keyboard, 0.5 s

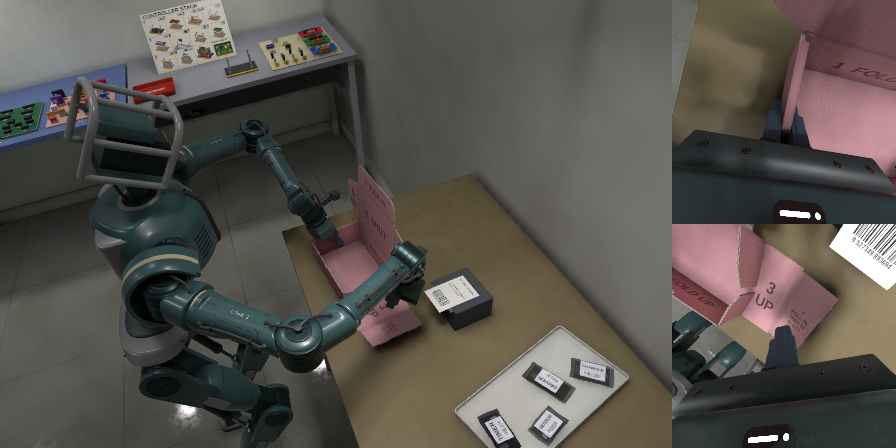R 13 1005 801, -20 96 21, 89 27 -37, 0. L -128 1077 1116, 38 91 18, 40 1 -91, 9. Base. Camera 1113, -8 67 74, 99 12 0

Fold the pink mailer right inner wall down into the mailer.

R> d15 f17 s42 i3 e20 j7 L> x9
